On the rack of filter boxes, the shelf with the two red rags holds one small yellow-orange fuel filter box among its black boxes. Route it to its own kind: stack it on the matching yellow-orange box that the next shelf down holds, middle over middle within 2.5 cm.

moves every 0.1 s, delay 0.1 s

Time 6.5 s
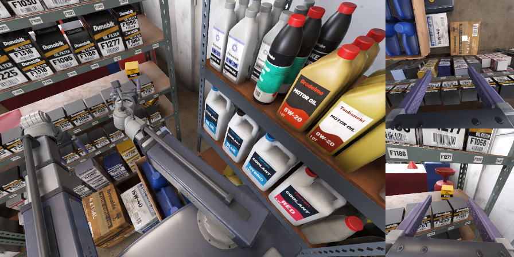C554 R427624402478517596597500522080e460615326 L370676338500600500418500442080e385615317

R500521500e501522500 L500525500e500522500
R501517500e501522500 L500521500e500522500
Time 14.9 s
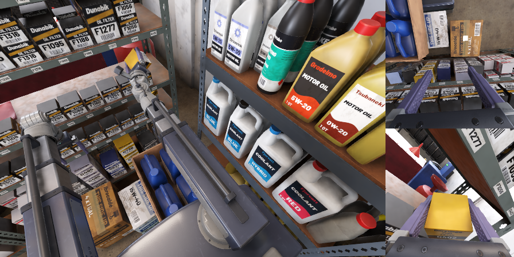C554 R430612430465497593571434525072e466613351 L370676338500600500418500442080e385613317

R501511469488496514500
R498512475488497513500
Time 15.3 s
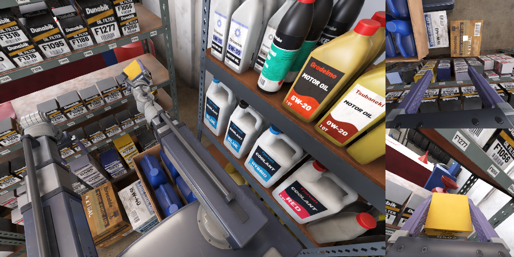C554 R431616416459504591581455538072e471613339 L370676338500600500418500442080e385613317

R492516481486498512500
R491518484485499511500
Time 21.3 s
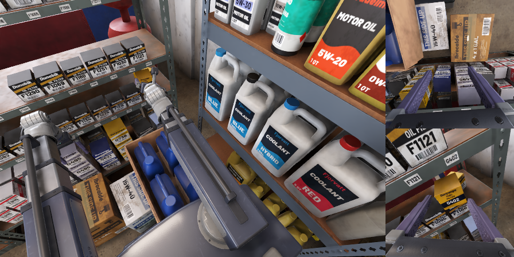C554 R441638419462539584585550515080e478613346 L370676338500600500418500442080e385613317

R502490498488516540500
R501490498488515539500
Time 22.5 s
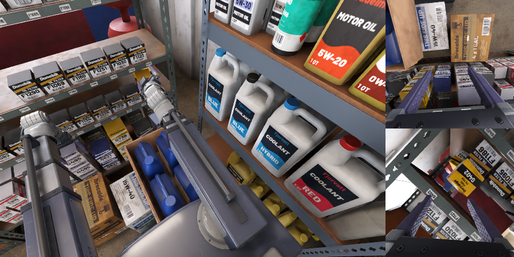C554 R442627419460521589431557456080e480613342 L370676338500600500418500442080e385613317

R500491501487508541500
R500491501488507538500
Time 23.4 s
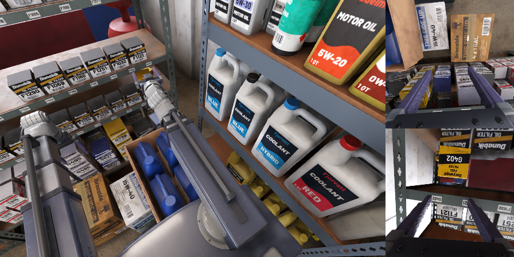C554 R442623420460515590409500459080e480614342 L370676338500600500418500442080e385614317

R500522500e500521500 L500523500e500521500
R500528500e500523500 L500528499e500523500
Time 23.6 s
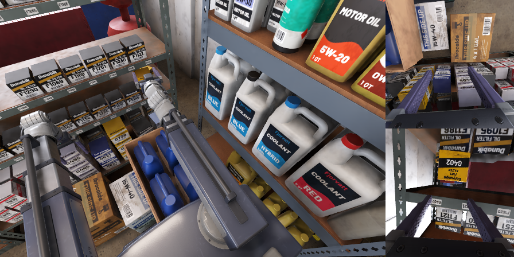C554 R442623420460515590409500459080e480615342 L370676338500600500418500442080e385615318

R500528499e500523500 L500529499e500523499
R500525499501500501500e501522500 L500528500e500522500
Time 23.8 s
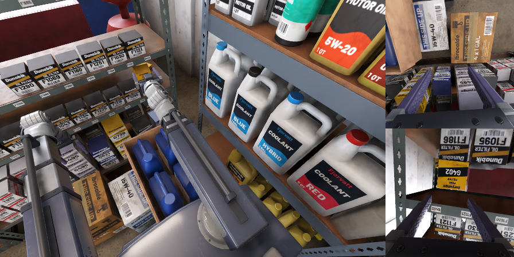C554 R442624420460516590409500459080e480613342 L370676338500600500418500442080e385613317

R500524500e500522500 L500528500e500522500
R500523500e500522500 L500528500e500522500
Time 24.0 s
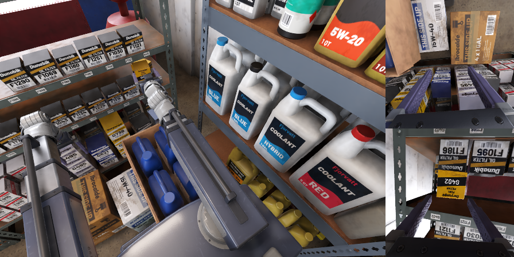C554 R442624420460517590409500459080e480613342 L370676338500600500418500442080e385613317

R501520500e501522500 L500524500e500522500
R500512499e501517499 L500516500e500517500
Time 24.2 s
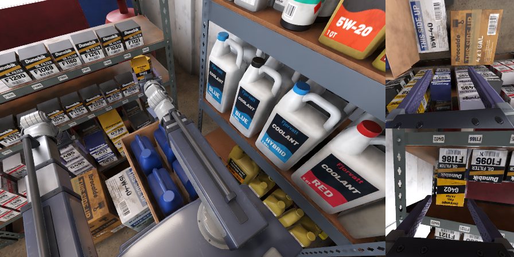C554 R442624420460516590409500459080e480615342 L370676338500600500418500442080e385615317

R500504500
hold
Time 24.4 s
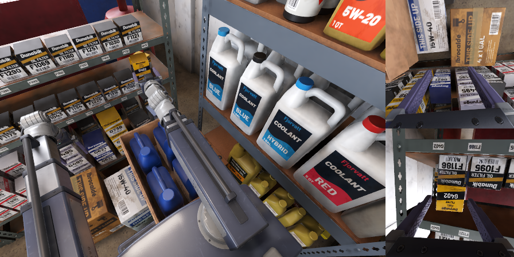C554 R442623420460515590409500459080e480613342 L370676338500600500418500442080e385613317

hold
hold
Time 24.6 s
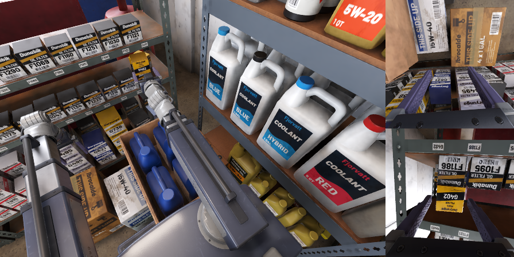C554 R442623420460515590409500459080e480613342 L370676338500600500418500442080e385613317

R496500507
R491500516
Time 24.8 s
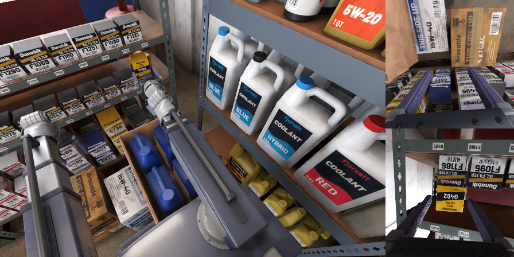C554 R441623421460515590409500459080e479613343 L370676338500600500418500442080e385613317

R490500520
R491500520500501500500
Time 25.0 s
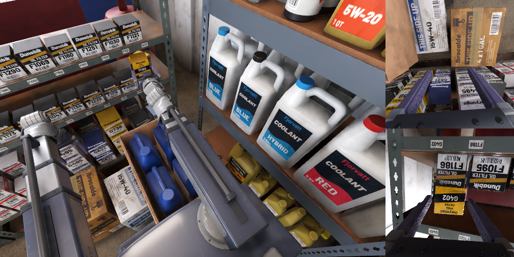C554 R439623424460515590409500459080e478613345 L370676338500600500418500442080e385613317

R493499516
R494499512
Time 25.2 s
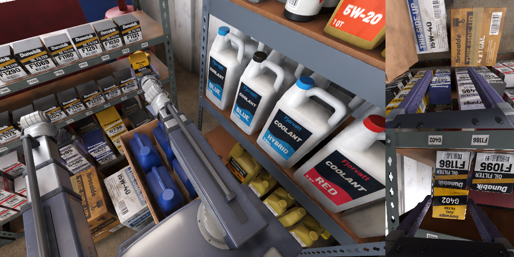C554 R438623428460516590408500460080e476613349 L370676338500600500418500442080e385613317

R498499506
R499499502
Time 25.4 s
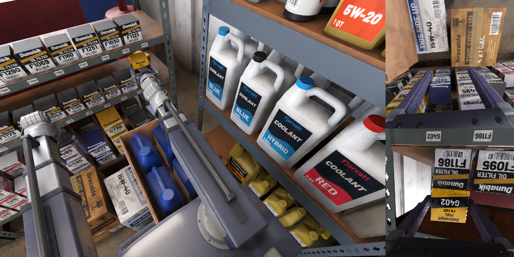C554 R437623431460516590408500460080e474613352 L370676338500600500418500442080e385613317

R500499500
R500499500500500500482
hold
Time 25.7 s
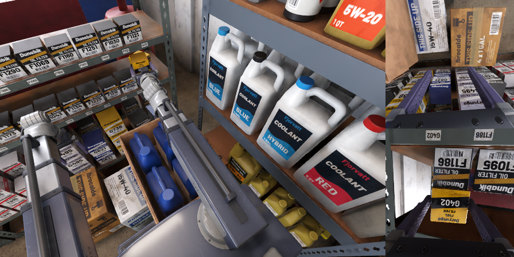C554 R436623431460516590408500460080e474613353 L370676338500600500418500442080e385613317

hold
hold
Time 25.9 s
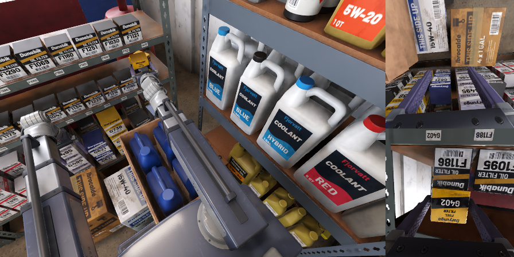C554 R437623431460516590408500460074e474613353 L370676338500600500418500442080e385613317

hold
hold
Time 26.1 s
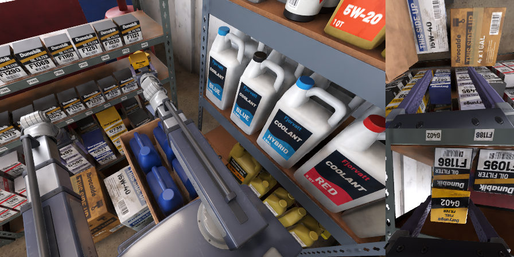C554 R437623431460516590408500460071e474613353 L370676338500600500418500442080e385613317

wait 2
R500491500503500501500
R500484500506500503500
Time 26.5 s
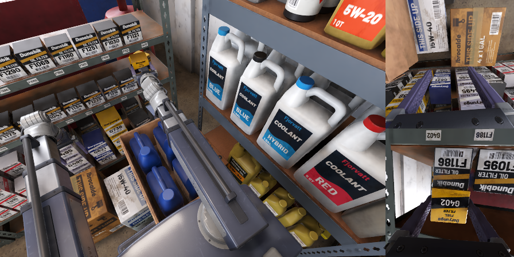C554 R437623431460516590408500460071e474613353 L370676338500600500418500442080e385613317

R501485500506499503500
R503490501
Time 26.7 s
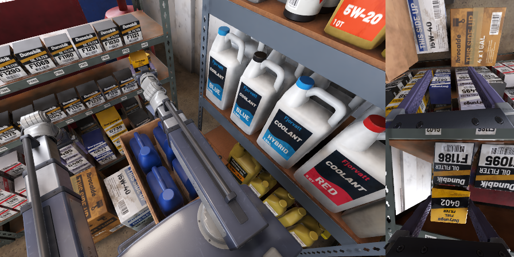C554 R436621431460511591408500460072e474613352 L370676338500600500418500442080e385613317

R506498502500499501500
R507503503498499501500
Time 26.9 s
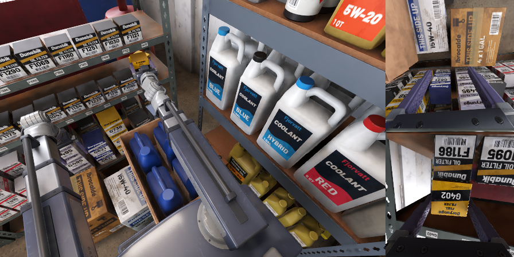C554 R437619431459508591409500459073e475613353 L370676338500600500418500442080e385613317

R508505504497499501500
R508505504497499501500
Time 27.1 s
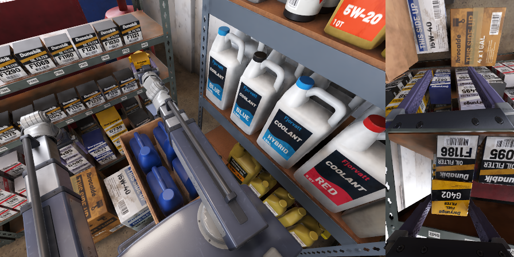C554 R439619432458509590409498458075e477613354 L370676338500600500418500442080e385613317

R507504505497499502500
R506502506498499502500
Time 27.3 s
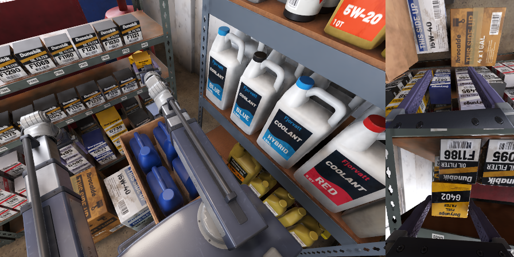C554 R440620433458511590409496458076e479613355 L370676338500600500418500442080e385613317

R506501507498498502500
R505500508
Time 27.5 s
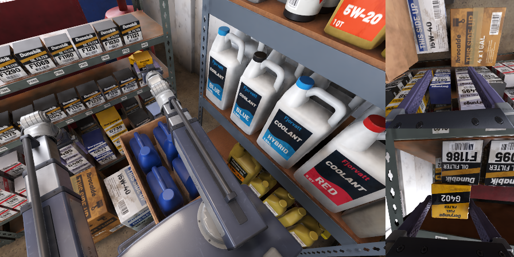C554 R441621434457512590410494457077e479613356 L370676338500600500418500442080e385613317

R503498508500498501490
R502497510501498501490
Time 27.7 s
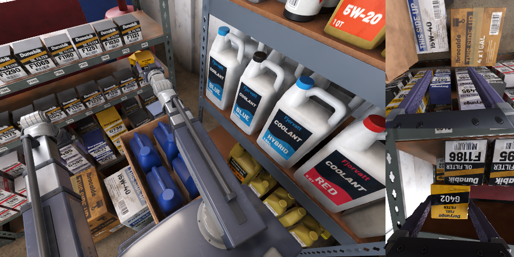C554 R442621436456512589410493456072e481613358 L370676338500600500418500442080e385613317

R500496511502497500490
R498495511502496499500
